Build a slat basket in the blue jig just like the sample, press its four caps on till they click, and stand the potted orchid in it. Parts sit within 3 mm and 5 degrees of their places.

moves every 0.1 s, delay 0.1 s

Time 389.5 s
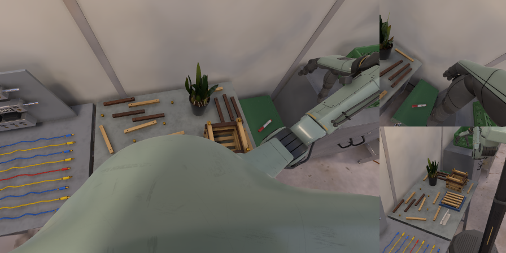C564 R615638362500600500480500598115t519487648i527625649m505626650r484626645e564623292

hold
B498500500
B492500500
B483500500
B475500500
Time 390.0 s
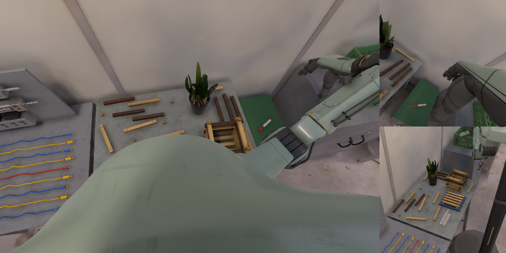C564 R615639362500600500480500598115t519487648i527625649m505626650r484626645e564623291

B468500500
B461500499
B455500499
B449500500
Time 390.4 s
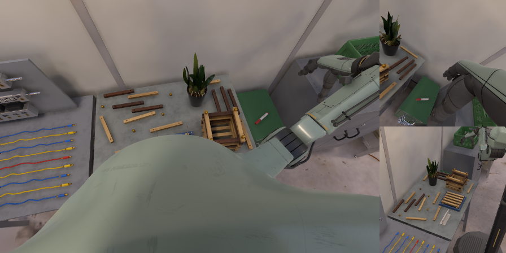C564 R615638362500600500480500598115t519487648i527625649m505626650r484626645e564623294

B445500500
R500499498 B442500499
B439500499
B438500500
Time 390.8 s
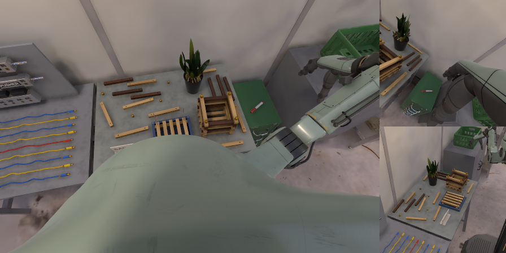C564 R615638362500600500480500598115t519487648i527625649m505626650r484626645e563623295

B438500500
B440500499
B442500499
B446500500
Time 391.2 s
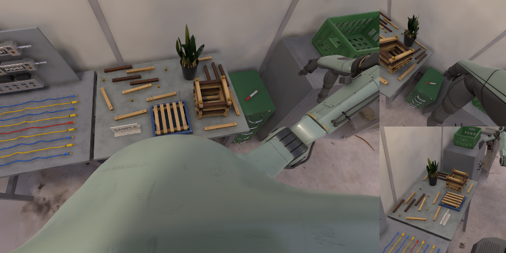C564 R615638362500600500480500598115t519487648i527625649m505626650r484626645e563623295

B450500500
B455500499
B462500499
B469500500
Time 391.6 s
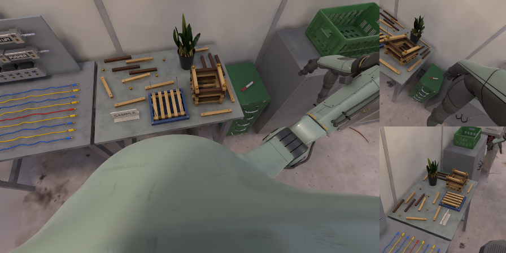C564 R615638362500600500480500598115t519487648i527625649m505626650r484626645e564623292

B476500500
B484500500
B493500500
hold
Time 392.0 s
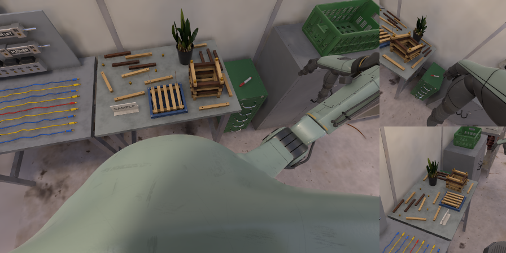C564 R615638362500600500480500598115t519487648i527625649m505626650r484626645e564623292

hold
hold
Ri501500500r500496501
Ri502500500m501500500r500473498
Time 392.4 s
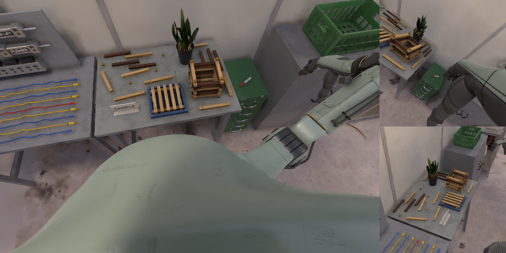C564 R615639362500600500480500598115t519487648i527625649m505626650r484626645e564623291

Ri503500500m502500500r501432476
Rm503500500r502429446
Rr503454439
Rr502487457
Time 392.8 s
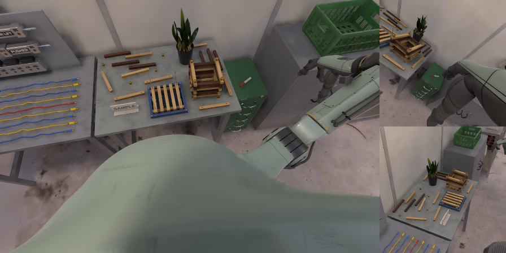C564 R615638362500600500480500598115t519487648i530625649m508626650r485552609e564623291

Rr501501485
Rr500500495
R496500502t500502501i500495501m500498500
R485500507500501500500t500506501i500492501m500494500
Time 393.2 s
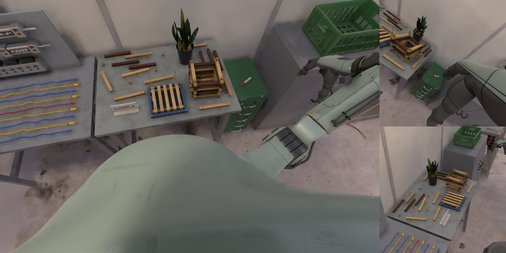C564 R615638362500600500480500598115t519487647i530625649m508626650r486549581e564623292

R472499513500502500500t500509501i500489500m500491500
R461499518500503500500t500511501i500490500m500489500
R455499521500503500500t500509501i500490500m500489500
R453499522500503500500t500506500i501490500m500489500
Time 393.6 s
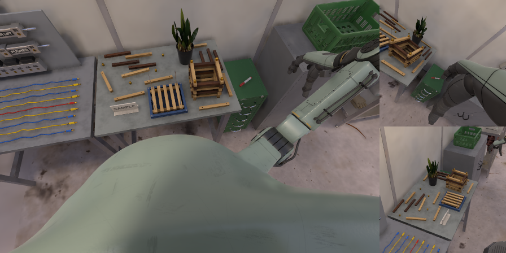C564 R602638368500600500483500599098t519496649i530612650m508615650r486548580e558628294

R453499522500503500500t500504499i500489500m500489500
R453499521500503501500t500503498i500489500m500489500
R453499521500503501500t500506499i500489500m500489500
R453499522500503500500t500508500i500489500m500489500
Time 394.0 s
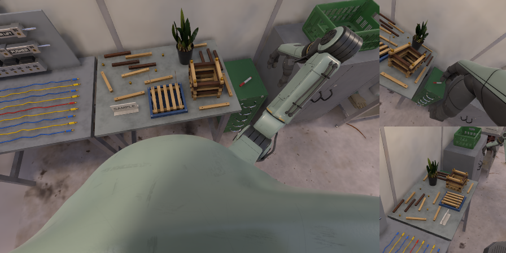C564 R581638377500600500488500599077t520503649i530598650m508601650r486548580e546634299

R453499522500503500500t500510500i500489500m500489500
R454498522500503500500t500511500i500495500m500489500
R454499522500503501500t500511500i500495500m500495500
R453499521500503501500t500511500i500496500m500495500
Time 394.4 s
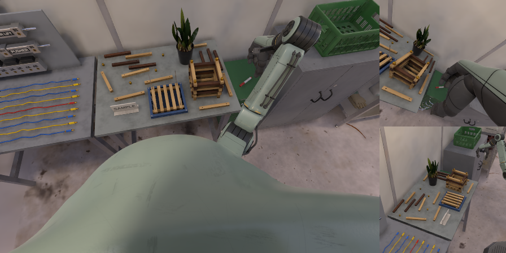C564 R560637387500600500493500600053t520515649i531587650m508588650r486548580e534638303

R453499521500503500500t500511500m500497500
R454498522500503500500t500502500
R454499522500503500500t500499500
R453499522500503500500t500501500
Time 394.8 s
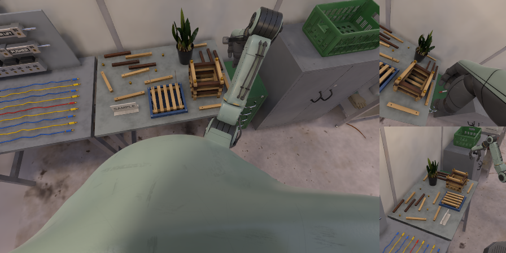C564 R540637396500600500498500600040t520525649i530583650m508584650r486548580e523639309

R454499521500503500500i500499500m500499500
R454498521501503500500t500510499i500496499m500496499r500500498
R456498520501503500500t500502500i500501500m501500500r501500500
R464499516t500502500m500501500
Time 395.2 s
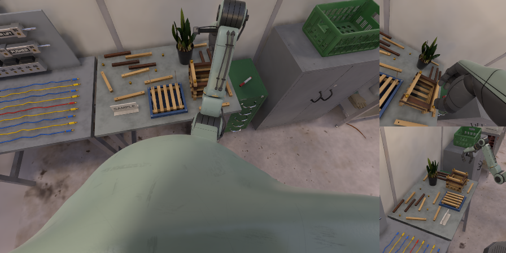C564 R519636406500600500503500600033t520529648i530581650m508582649r486548579e511638314

R475500512500501500500r500500501
R488499506i500501500
hold
hold
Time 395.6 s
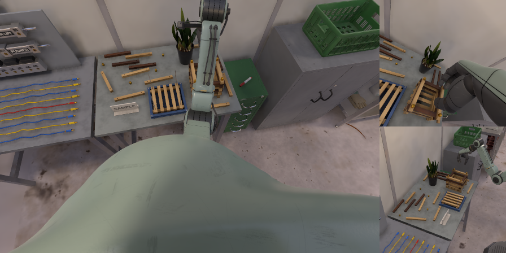C564 R510636410500600499505501600036t520529649i530584650m508584650r487548580e505636317

hold
hold
hold
B499500504
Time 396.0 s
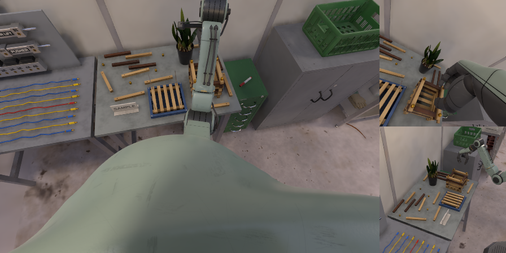C564 R510636410500600500505500600036t520529649i530584650m508584650r486548580e505636317

B499500515
B500500529
R498500500 B500500541
B500500549
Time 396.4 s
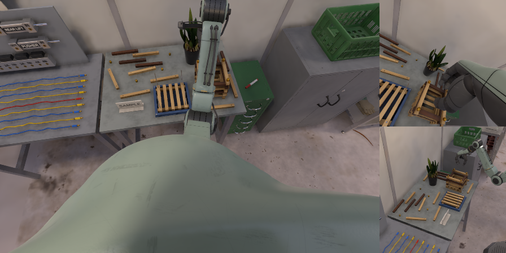C564 R510636410500600500505500600036t520529649i530584650m508584650r486548580e506636317

R497500500 B500500555
B500500557
B500500555
B500500550
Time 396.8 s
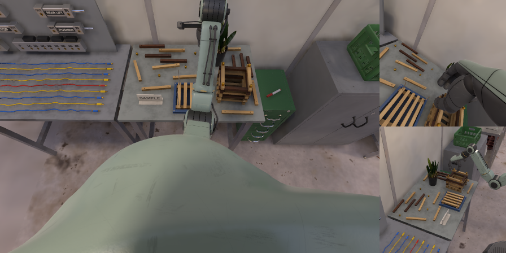C564 R509636410500600500505500600036t520529649i530584650m508584650r486548580e506636316

B500500542
B500500531
R502500500 B500500518
B503500506
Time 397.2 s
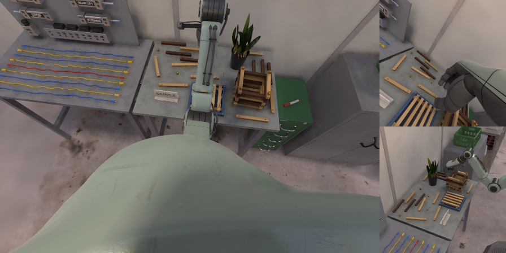C564 R510636410501600499505500600036t520529649i530584650m508584650r486548580e505636316

R503500500 B513500500
B524500499
B530500500
B526500500
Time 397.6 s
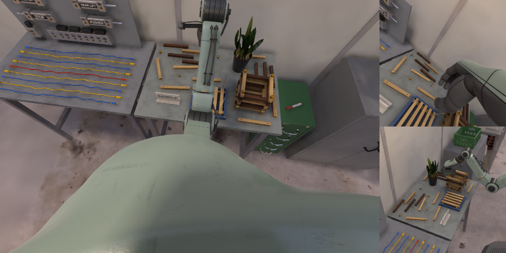C564 R510635410500600500505500600036t520529649i530584650m508584650r486548580e505636316

B514500500
hold
hold
hold
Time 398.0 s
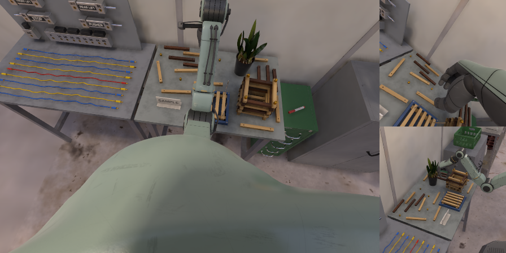C564 R510636410500600499505501600036t520529649i531584650m508584650r486548580e505636316

hold
hold
hold
hold
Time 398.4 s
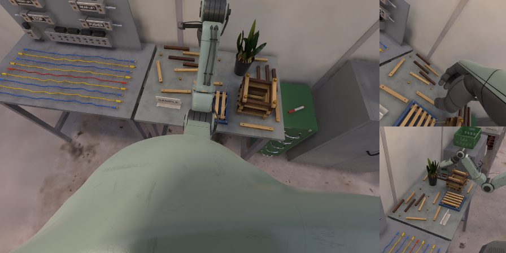C564 R510637409500600499505501600036t520529649i531584650m508584650r486548580e505636315

hold
hold
R501514505
R504528510
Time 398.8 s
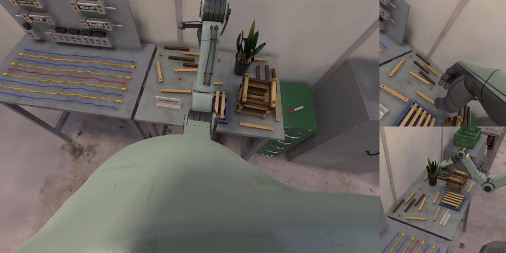C564 R510636410500600500505500600036t520529649i531584650m508584650r486548580e504636317

R506537512
R507542513
R508547513
R508548515
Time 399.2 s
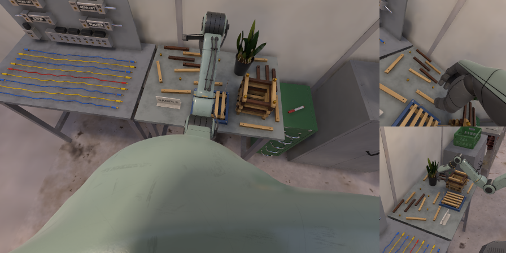C564 R512651415500600499505501600036t520529649i531584650m508584650r486548580e505639313

R507548515
R507547515
R507547514
R508547514
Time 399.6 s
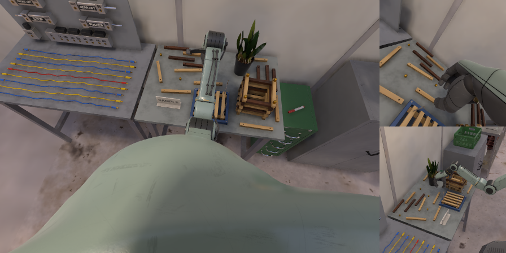C564 R516674422500600498505502600036t520529649i531584650m508584650r486548580e506641311

R508547515
R507545515
R506541512
R505534509
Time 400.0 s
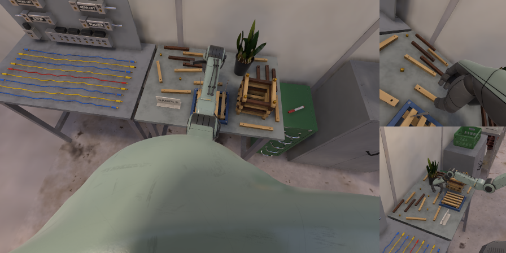C564 R519695428500600498505502600036t520529649i531584650m508584650r486548580e507639313

R503525505
R501516502
R500507501
R499502500
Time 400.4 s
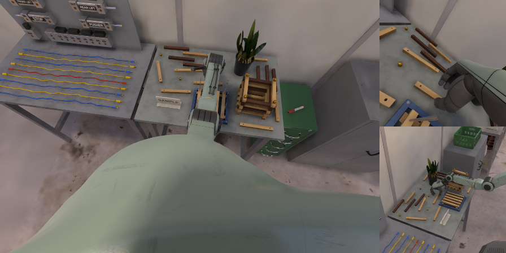C564 R520705430500600499505501600036t520529649i531584650m508584650r486548580e508636316

hold
hold
R500500500
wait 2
R501509501
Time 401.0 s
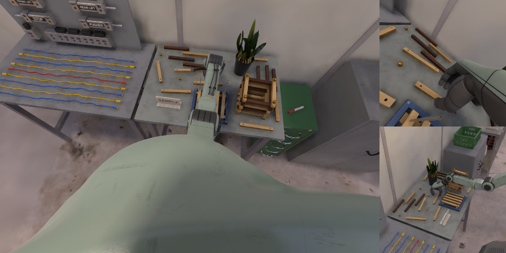C564 R520705430500600500505500600036t520529649i531584650m508584650r486548580e508636316

R501518501
R501520501
R501516501
R501509500
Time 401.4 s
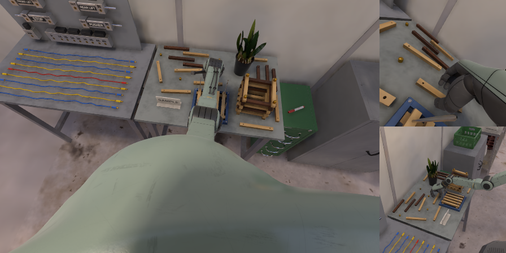C564 R521712431500600499505501600036t520529649i531584650m508584650r486548580e508634318

R500503499
hold
hold
hold
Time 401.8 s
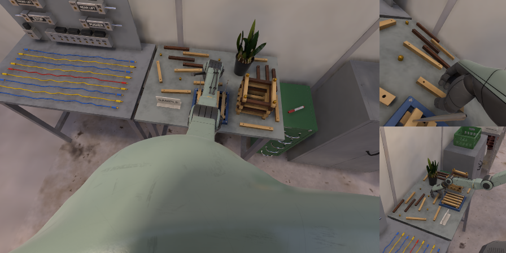C564 R521713431500600500505500600036t520529649i531584650m508584650r486548580e509633319

R500502500
R500503500
R500503500
R500503500
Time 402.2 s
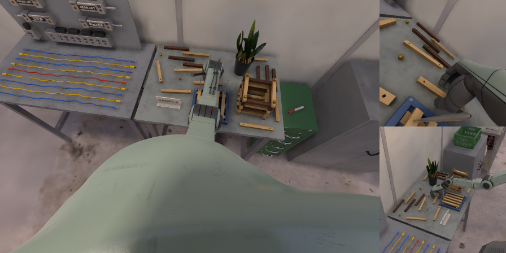C564 R521714431500600500505500600036t520529649i531584650m508584650r486548580e509633319

R500503500
R500503500
R500503500
R500503500
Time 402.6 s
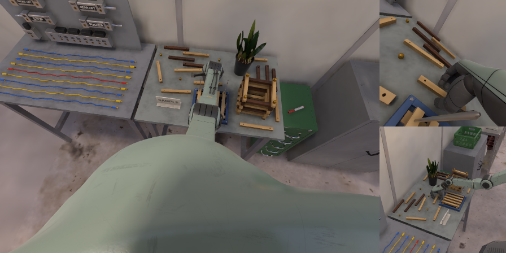C564 R521716431500600499505501600036t520529649i531584650m508584650r486548580e509632320

R500503500
R500503500
R500503500
R500503500
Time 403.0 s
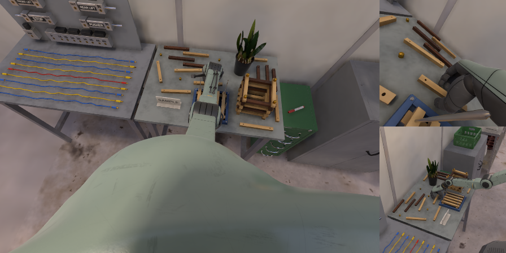C564 R521717431500600500505500600036t520529649i530584650m508584650r486548580e509631321

R500505500
R500506500
R500501500
hold
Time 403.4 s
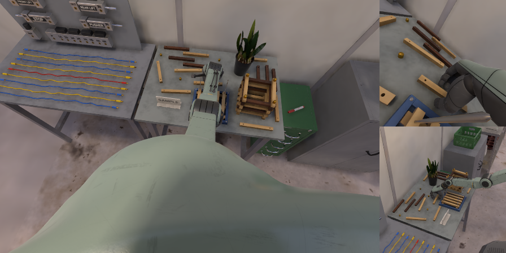C564 R521717432500600499505501600036t520528649i530583650m508584650r486548580e509630323

hold
hold
hold
Rt499500500i501500500
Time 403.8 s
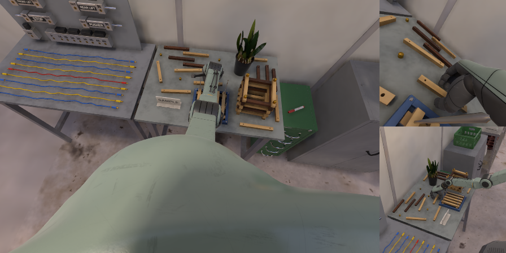C564 R521717431500600500505500600036t520529649i530584650m508584650r486548580e509630322

R499500499
R499499499
hold
R500498500501500500500i499500500
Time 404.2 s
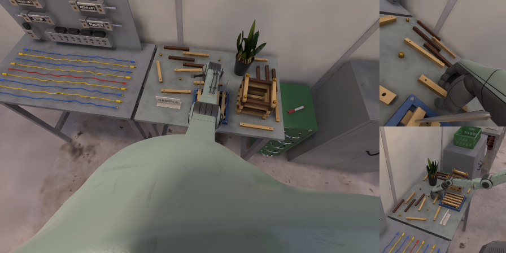C564 R521717431500600499505501600036t519529649i531584650m508584650r486548580e509631321

hold
hold
hold
Rt501508501i497496501m498496501
Rt502514498i498492498m498492497
